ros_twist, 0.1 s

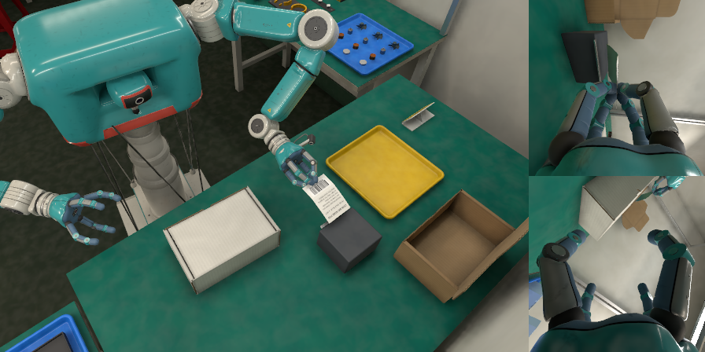R 401 -177 139, 65 75 -12, 8 9 99, 106, tips 0 -59 123, 59 0 123, 0 60 123, -60 0 123. L 546 325 130, 98 14 -13, -1 71 70, 0, tips 0 7 121, 7 0 121, 0 -6 121, -7 0 121. Base. Camera 982 -61 941, -51 28 -81, 48 88 0

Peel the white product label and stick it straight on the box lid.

right_twist: {linear: {x: 0.000, y: 0.000, z: 0.000}, angular: {x: 0.00, y: 0.00, z: 0.00}}
right_gripper: {position: 0.106}
right_thumb: {thumb_x: 0.000, thumb_y: 0.000, thumb_z: 0.000}
right_index: {index_x: 0.000, index_y: 0.000, index_z: 0.000}
right_middle: {middle_x: 0.000, middle_y: 0.000, middle_z: 0.000}
right_ring: {ring_x: 0.000, ring_y: 0.000, ring_z: 0.000}
left_twist: {linear: {x: 0.000, y: 0.000, z: 0.000}, angular: {x: 0.00, y: 0.00, z: 0.00}}
left_gripper: {position: 0.000}
left_thumb: {thumb_x: 0.000, thumb_y: 0.000, thumb_z: 0.000}
left_index: {index_x: 0.000, index_y: 0.000, index_z: 0.000}
left_middle: {middle_x: 0.000, middle_y: 0.000, middle_z: 0.000}
left_ring: {ring_x: 0.000, ring_y: 0.000, ring_z: 0.000}
cmd_vel: {linear: {x: 0.000, y: 0.000}, angular: {z: 0.00}}
